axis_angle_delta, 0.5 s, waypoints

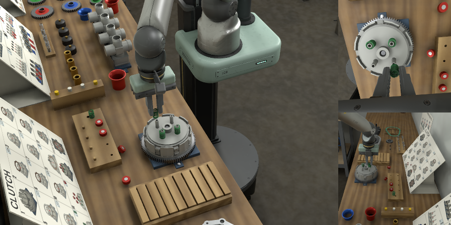R 351 -338 134, 0 0 -100, 0 -100 0, 15. Base. Camera 1284 -608 1024, -69 23 -68, 36 93 -5

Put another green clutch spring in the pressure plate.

position: 0.1 0.2 -1.0; rotation: 0.67 -0.65 -0.36 0.2; gripper: 0.0
base: 0.0 0.0 0.0
